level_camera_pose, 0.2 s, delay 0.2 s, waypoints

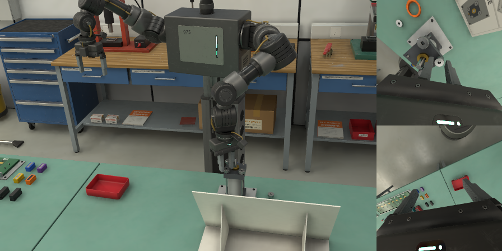R -439 590 1656, 0 100 0, 90 0 -43, 110. L 88 846 1266, 0 100 0, -90 0 -44, 29. Camera 1018, -3 47 88, 100 6 0
R390648664500600500590500457110 L522712566500600500410500456029

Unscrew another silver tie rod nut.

L522712566500600500410500456000
